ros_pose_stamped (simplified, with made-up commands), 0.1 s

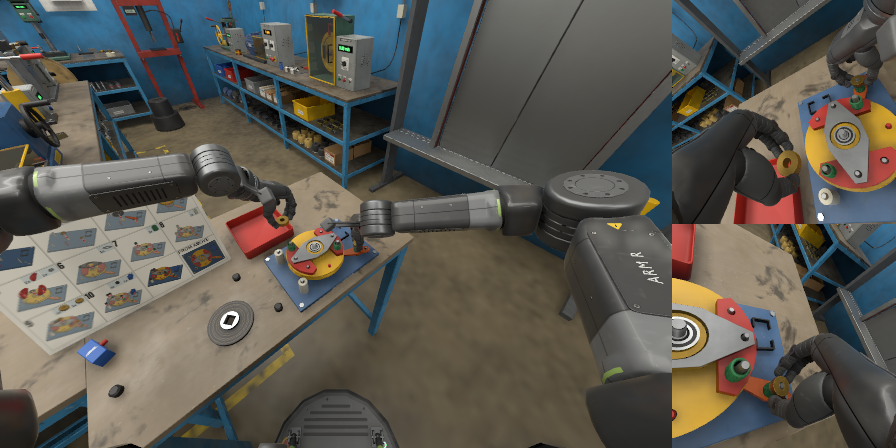R 504 -65 63, -1 -1 -100, 100 6 -1, 23, tips 16 28 124, 24 66 125, 6 66 125, -10 41 56, -22 42 51. L 500 143 165, 0 0 -100, -83 56 0, 26, tips 15 -26 124, 24 -68 125, 6 -67 125, -10 -43 56, -22 -42 51. Base. Head 0 45. Camera 74 1 577, 70 0 -71, 0 -100 0
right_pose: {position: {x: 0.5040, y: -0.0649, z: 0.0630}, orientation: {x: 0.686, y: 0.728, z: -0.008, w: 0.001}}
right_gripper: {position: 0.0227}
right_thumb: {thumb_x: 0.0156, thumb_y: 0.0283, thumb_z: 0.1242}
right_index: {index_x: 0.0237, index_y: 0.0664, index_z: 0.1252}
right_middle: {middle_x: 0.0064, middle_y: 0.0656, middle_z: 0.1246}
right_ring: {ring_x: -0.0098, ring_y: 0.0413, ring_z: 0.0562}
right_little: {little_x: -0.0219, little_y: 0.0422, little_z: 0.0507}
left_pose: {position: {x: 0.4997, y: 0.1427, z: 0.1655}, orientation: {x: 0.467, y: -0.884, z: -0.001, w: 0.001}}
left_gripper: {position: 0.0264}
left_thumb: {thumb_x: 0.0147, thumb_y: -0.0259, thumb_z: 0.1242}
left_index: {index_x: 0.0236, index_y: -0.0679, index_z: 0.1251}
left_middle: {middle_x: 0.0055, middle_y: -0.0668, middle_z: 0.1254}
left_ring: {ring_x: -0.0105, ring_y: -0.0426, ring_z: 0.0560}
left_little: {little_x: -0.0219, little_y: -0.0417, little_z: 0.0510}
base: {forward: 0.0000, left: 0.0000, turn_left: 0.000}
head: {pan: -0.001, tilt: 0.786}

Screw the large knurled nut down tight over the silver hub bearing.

right_pose: {position: {x: 0.5043, y: -0.0654, z: 0.0640}, orientation: {x: 0.514, y: 0.858, z: -0.003, w: -0.002}}
right_gripper: {position: 0.0211}
right_thumb: {thumb_x: 0.0140, thumb_y: 0.0305, thumb_z: 0.1233}
right_index: {index_x: 0.0236, index_y: 0.0661, index_z: 0.1251}
right_middle: {middle_x: 0.0064, middle_y: 0.0652, middle_z: 0.1246}
right_ring: {ring_x: -0.0099, ring_y: 0.0412, ring_z: 0.0562}
right_little: {little_x: -0.0215, little_y: 0.0423, little_z: 0.0507}
left_pose: {position: {x: 0.4999, y: 0.1426, z: 0.1662}, orientation: {x: 0.467, y: -0.884, z: -0.001, w: 0.001}}
left_gripper: {position: 0.0118}
left_thumb: {thumb_x: 0.0157, thumb_y: -0.0397, thumb_z: 0.1204}
left_index: {index_x: 0.0226, index_y: -0.0611, index_z: 0.1233}
left_middle: {middle_x: 0.0061, middle_y: -0.0605, middle_z: 0.1226}
left_ring: {ring_x: -0.0107, ring_y: -0.0429, ring_z: 0.0556}
left_little: {little_x: -0.0212, little_y: -0.0409, little_z: 0.0518}
